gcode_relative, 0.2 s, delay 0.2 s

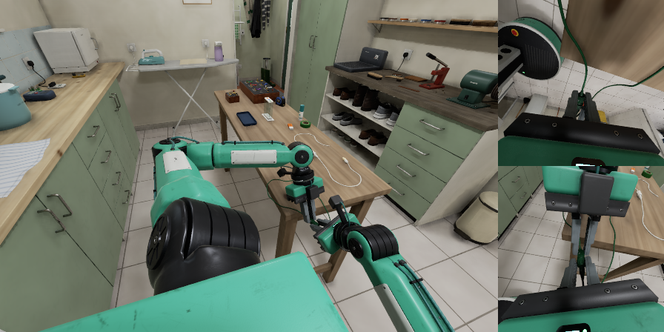R 400 412 36, 0 76 -65, 93 24 28, 17. L 396 450 30, 9 -44 -89, 98 18 1, 13. Camera 79 87 566, 24 76 -60, 95 -30 0

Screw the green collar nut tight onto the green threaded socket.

T1 G91 G1 X0.6 Y-0.1 Z0.0 A-1.1 B7.1 C-1.9 S27.2
T2 G91 G1 X0.0 Y0.0 Z0.0 A0.0 B0.0 C0.0 S0.0
